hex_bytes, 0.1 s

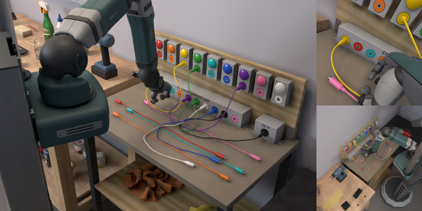R 0 767 1336, -18 96 22, 74 -2 67, 8, tips 18 31 106, 18 63 108, 6 44 74. Base. Camera 1656, 0 51 86, 100 1 0

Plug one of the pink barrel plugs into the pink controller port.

83C78982D7EE87584EEC0800800800800800800800800800800800800
